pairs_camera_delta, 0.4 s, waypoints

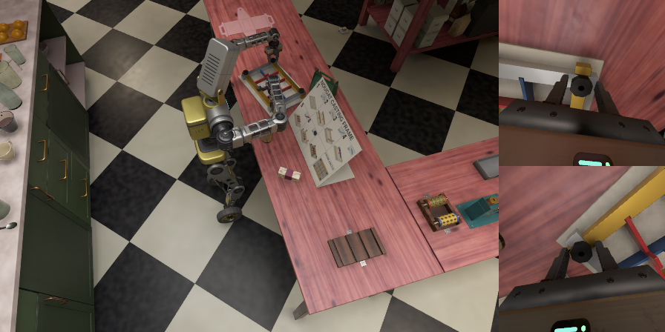R 146 -381 1989, 4 49 87, -3 -87 49, 50. L 163 -727 2185, 4 49 87, 89 -42 19, 50. Base. Camera 2547, -3 -49 -87

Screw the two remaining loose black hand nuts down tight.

R: position x=+0 y=-6 z=-12 rotation rx=+0.0 ry=+0.1 rz=+0.2 | L: position x=+0 y=-6 z=-11 rotation rx=+0.1 ry=+0.1 rz=+0.0 | base forward=+0 left=+0 turn_left=+0.0
